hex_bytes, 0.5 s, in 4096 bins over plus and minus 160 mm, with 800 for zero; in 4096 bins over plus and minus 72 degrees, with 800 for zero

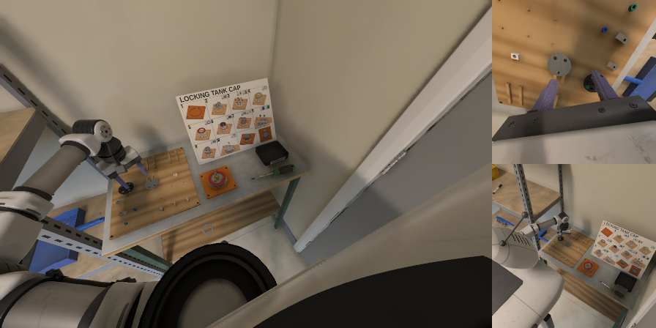R -424 514 364, 1 100 -1, -58 0 -82, 65. Base. Camera 1389, 0 76 65, 100 0 0

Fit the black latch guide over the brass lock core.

5E49DA91D80080080067C800800800
